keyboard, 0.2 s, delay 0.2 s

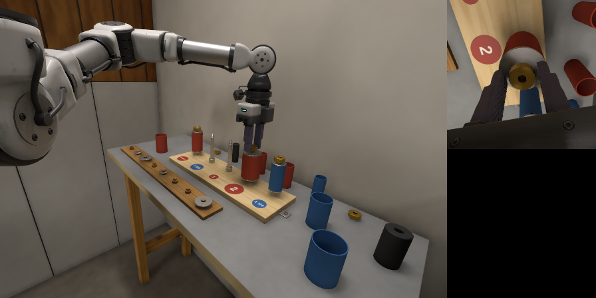R 91 193 549, -1 100 0, 69 1 73, 35. Base. Camera 327, 2 35 94, 100 -4 0

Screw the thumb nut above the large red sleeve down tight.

> x14
